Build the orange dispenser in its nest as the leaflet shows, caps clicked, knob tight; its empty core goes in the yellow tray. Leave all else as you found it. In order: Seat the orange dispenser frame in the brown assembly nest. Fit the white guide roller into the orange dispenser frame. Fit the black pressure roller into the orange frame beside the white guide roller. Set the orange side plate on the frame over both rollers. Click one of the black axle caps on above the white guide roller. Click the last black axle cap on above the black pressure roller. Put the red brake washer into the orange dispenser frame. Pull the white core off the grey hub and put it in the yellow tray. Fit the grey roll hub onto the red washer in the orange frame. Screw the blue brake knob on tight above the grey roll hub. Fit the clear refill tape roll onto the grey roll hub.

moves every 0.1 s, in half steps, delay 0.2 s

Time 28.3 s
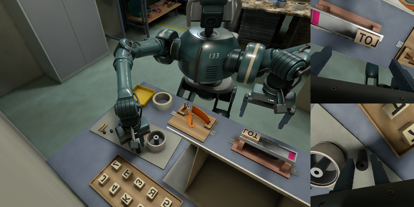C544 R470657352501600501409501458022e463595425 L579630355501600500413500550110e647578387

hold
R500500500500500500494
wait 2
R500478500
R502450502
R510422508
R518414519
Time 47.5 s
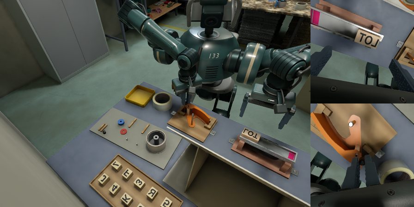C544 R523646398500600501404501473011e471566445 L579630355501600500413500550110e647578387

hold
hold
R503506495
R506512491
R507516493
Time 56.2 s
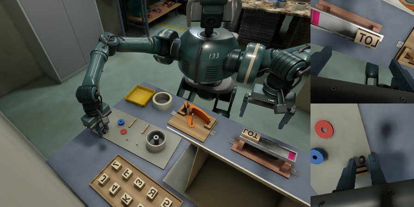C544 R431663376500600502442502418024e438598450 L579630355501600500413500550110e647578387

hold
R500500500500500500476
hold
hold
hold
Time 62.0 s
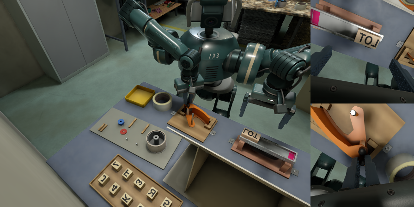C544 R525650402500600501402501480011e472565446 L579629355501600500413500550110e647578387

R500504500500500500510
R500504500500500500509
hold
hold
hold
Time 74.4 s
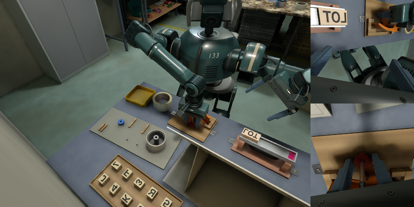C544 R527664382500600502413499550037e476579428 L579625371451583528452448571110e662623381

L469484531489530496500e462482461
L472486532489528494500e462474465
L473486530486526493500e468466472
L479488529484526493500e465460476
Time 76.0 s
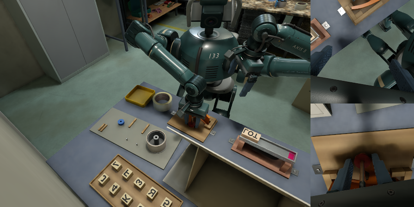C544 R527664382500600502413499550037e477579428 L567616390493599508493492599110e638591370

L503498504493502493500e494478511
L503498504493502495500
L502498502495500495500
L502498502497500496500e497488507
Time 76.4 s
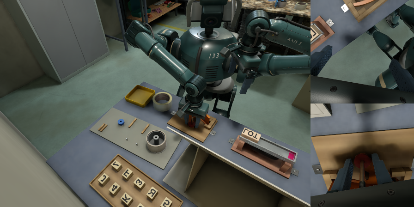C544 R527664382500600502413499550037e477579428 L568615391498600502495498600110e637586372

hold
L500500500
hold
hold
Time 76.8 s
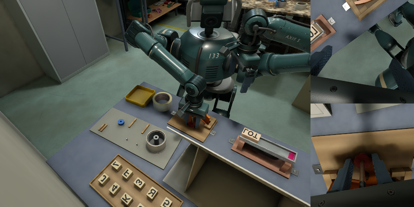C544 R527664382500600502413499550037e477579428 L568615391500600500495500600110e637584373

R500478500 L500500500498500500460
R500452500 L500500500498500500460
R500422498 L500500500500500500460
R500404500 L500500500500500500460
R495402497502504498500 L500500500500500500460
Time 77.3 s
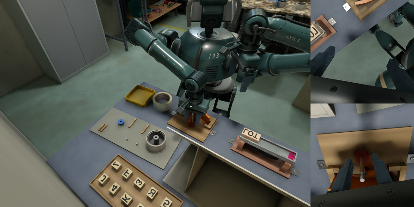C544 R527658382500600502413499550037e476577429 L568615391500600500495500600096e637584373

R489414496505508497500 L500500500500500500460
R474450491511516494500 L500500500500500500460
R462484483516522489540 L500500500500500500460
R455504478518528486540 L500500500500500500460
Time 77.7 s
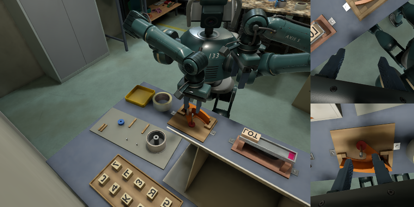C544 R524638381503600505416500555037e475572435 L568615391500600500495500600055e637584373

R455506478518530486540 L496502499500500500460
R457506480518528486540 L478508492499500504463
R455508480515528485540 L455516480498500513500
R455508478515530483534 L429526469500500520500
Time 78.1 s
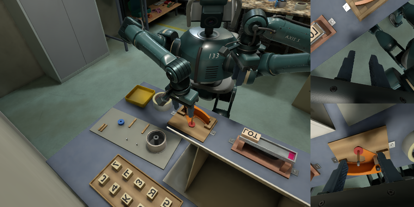C544 R515638376516597516430499571066e469579432 L566616391498600499494501600019e636584372

R457506478515528483500 L409532463499500525500
R457506476513528483500 L400534459497500527500e465506478
R457506476511528482500 L398534457498500529500e465508478
R457504476510528480500 L398534457498500529500e465514476
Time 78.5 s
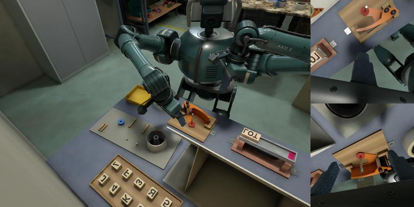C544 R506640371532592521446499584100e463586431 L549622383482598499495500600000e629586368

R456504474510530480500 L398534457498500529500e460520473
R458506474508530480500 L400534457498500529500e460522475
R458504476508528480500 L400532459498500531500e459522478
R458504474506528478500 L400532461498500529500e457522478
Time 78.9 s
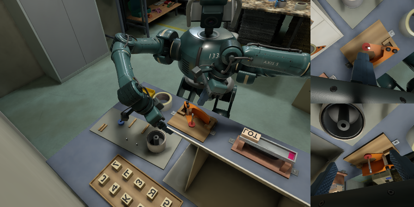C544 R496641366550585519466499594100e458593430 L527629374462593498495500600000e621590362

R458504472506528478500 L405530464499500525500
R462508473504528479500 L415526474497500517500
R473512475502526481500 L428522486498500509500
R493514483501518485500 L446516494499500504500
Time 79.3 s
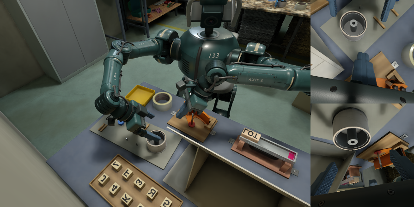C544 R488642360566575510486499599100e454600430 L507636367447585497495500600000e610594358

R511516494501510494500 L465510497
R514512499 L483504497
hold
hold
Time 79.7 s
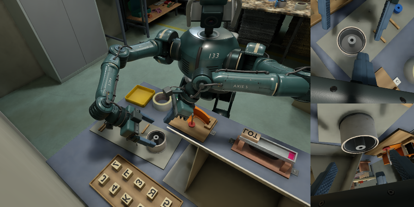C544 R488645358571570505495498600100e451603431 L499638366446584497495501600000e603595357

hold
R504514499 L500500500
R508530500
R511542502
R508542500e498512498
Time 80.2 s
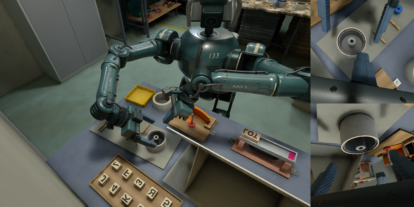C544 R488647358571571504495499600100e451604431 L499638366446584497495501600000e603595357

R504536501e499510496
R502524502e499508496
R500512500
hold
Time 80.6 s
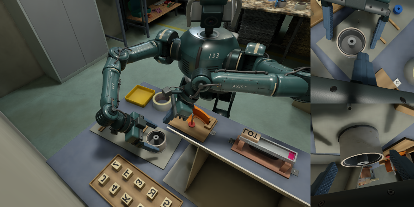C544 R490655359571571505495498600100e450606431 L499638366446584497495501600000e603595357

hold
R500500500500500498497
hold
R500500500500500500500
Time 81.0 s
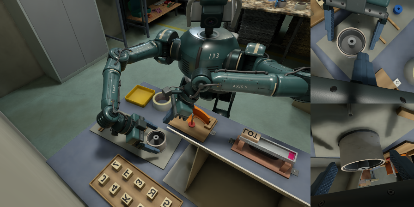C544 R490656358571570504495499600100e450607430 L499638366446584497495501600000e603595357

hold
hold
R500500500500500500497
R500500500500500500497
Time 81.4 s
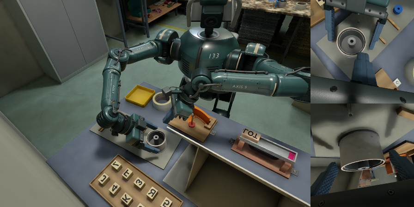C544 R490656358571570504495499600097e450607431 L499638366446584497495501600000e603595357

R500500500500500500497
R500500500500500500497
R500500500500500500497
R500500500500500500497
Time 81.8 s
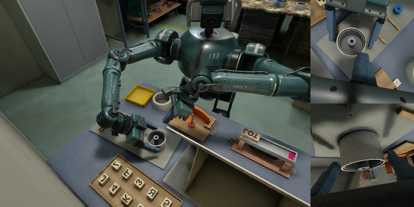C544 R490656358571570504495499600091e450607431 L499638366446584497495501600000e603595357

R500500500500500500497
R500500500500500500497
R500500500500500500497
R500500500500500500497
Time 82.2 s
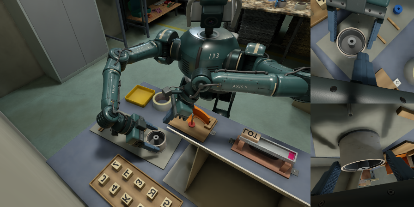C544 R490656358571570504495499600085e450607431 L499638366446584497495501600000e603595357

R500500500500500500497
R500500500500500500497
R500500500500500500497
R500500500500500500497
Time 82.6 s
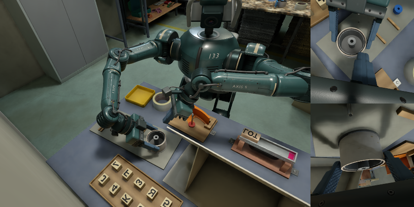C544 R490656358571570504495499600079e450607431 L499638366446584497495501600000e603595357

R500500500500500500497
hold
R500500500500500500497
hold
hold
R500500500500500500497
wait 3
R496494509 L485506499
R488488521 L471512498e471500500
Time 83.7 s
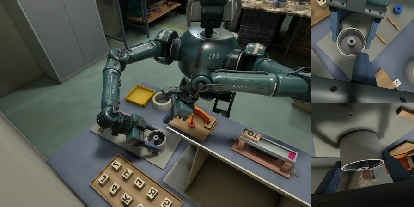C544 R490656358571570504495499600075e450607431 L499638366446584497495501600000e603595357

R480490531 L461516500e464498501
R478498535 L459516498e462500501
R485506525 L457516498
R492510512 L459516498
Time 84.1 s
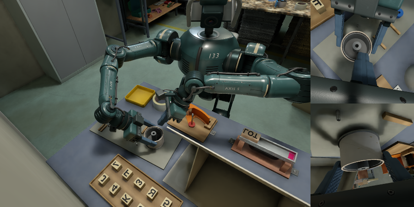C544 R487654363571570504495499600075e447605434 L492641366446584497495500600000e598595357

R499508504 L469514498
L477510496
L487504498
hold
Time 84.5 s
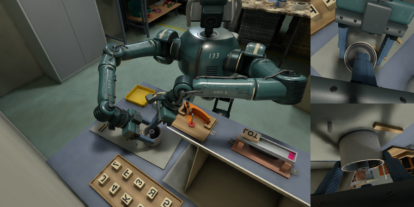C544 R486656366571570504495499600075e444605438 L484644366446584497495500600000e588597357

hold
L496516503
L493530504
L493534504
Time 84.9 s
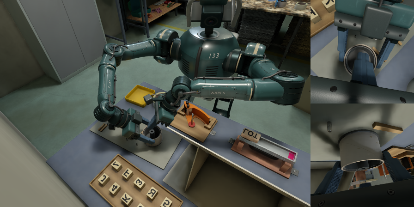C544 R486656366571570504495499600075e444605438 L483645366446584497495501600000e588597357

L496526501500498502500
L500522500
L502522500
hold
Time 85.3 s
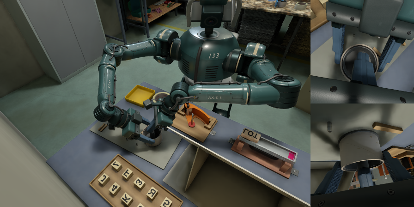C544 R486656366571570504495499600075e444605438 L482650366444583497494500600000e587600357

L502522500501500496500
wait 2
R500492500
R500484500
hold
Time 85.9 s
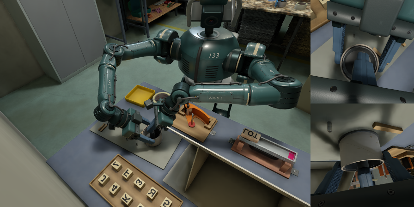C544 R486656366571570504495499600075e444605438 L482650366444583497494500600000e587600357

R500488500
hold
hold
R498482500
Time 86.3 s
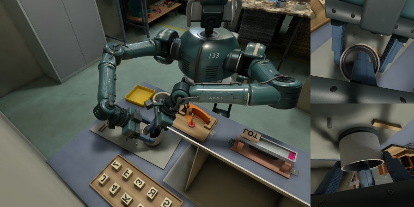C544 R486654366571571504495499600076e444604438 L482650366444583497494500600000e587600357

R498468500
R500458500
R500454498
R500460498
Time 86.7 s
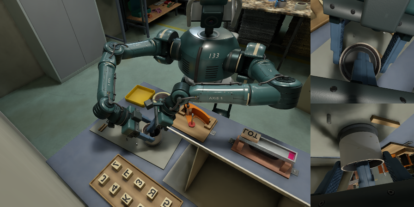C544 R486651366570571505495498600076e445602438 L482650366444583497494500600000e587600357

R500462498
R498476500
hold
R496506499 L500522500
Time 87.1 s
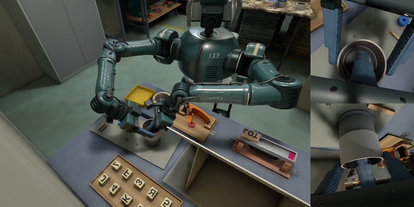C544 R486643366571570504495499600076e445599439 L482650366444583497494500600000e587600357

hold
L502520500
L506504501e500494502
L513480502e509482504
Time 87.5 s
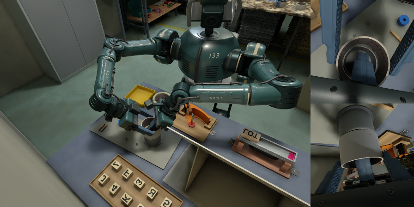C544 R486643366571570504495499600075e445599439 L482650366444583497494500600000e587600356

L529448500e527474505
R500496502 L543420502e544466508
R499478504 L546406505e545464510
R497462515 L539402511e535462513
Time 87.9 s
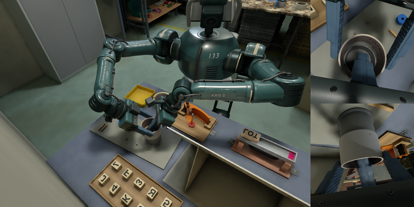C544 R485643366571570504495499600075e445600439 L486643366445584497494500600000e592595358

R487470547 L525400513e520460517
R475492582 L513396516500500500540e506458521
R469506602 L508394519500500500540e498460523
R472510603 L513398516500500498540e496462523
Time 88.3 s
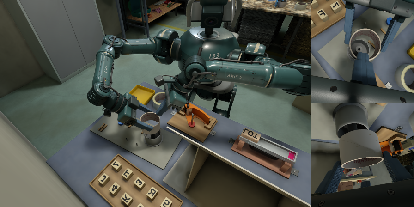C544 R484638373571570504495499600075e440595448 L494622368445584497494500600000e597587361

R473510603 L535414499501500496540e510470518
R471510602 L556434483500500492540e527480511
R471510602 L574464463502500489540e543496502
R472512603 L588490450502500487540e554508495
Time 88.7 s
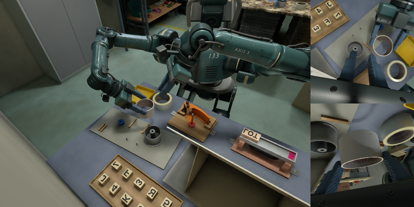C544 R478640395571570504496499600075e431596470 L499602370447585497494500600032e600580365

R471512602 L595504443501500485540e556516495
R469512602 L595504443501500484540e553516498
R471514602 L593502445501500484540e547514499
R474522595 L595502445501500484538e545514501
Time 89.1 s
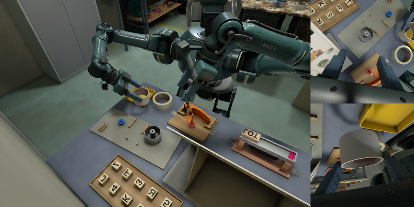C544 R472642417571570504496499600075e427603493 L518599359455589498495500600068e611583364

R480542565 L595502445501500484500e543514502
R490558531 L593502443501500484500e537512503
R496554509 L583504447499500486500e531510504
R498540500 L571504457500500488500e525510503
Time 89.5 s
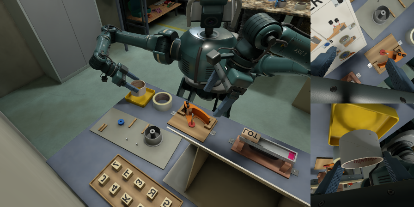C544 R467648433572570504495499600075e428612507 L538599347466594499495500600104e621586364

R498528500 L553500469500500492500e517506503
R498522500500500502500 L533500479501498494500
R500514500 L515500491
L504502497
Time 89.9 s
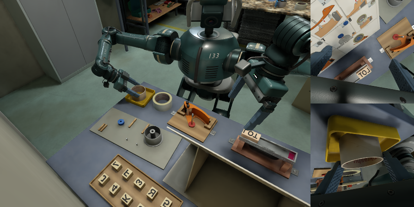C544 R467656434572570504495499600076e428613507 L552600339473596499495500600110e625587365

hold
hold
hold
hold
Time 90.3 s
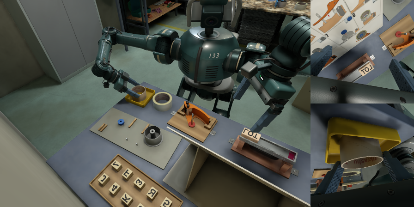C544 R467656434572570504495499600075e428613507 L553600338474597499494500600110e625587365

hold
L496500501
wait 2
L498500498
hold
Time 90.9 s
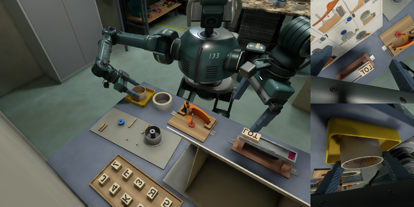C544 R467656434572570504495499600075e428613507 L553600338474597499494500600110e625587365

R500512500500500502511
hold
R500506498
hold
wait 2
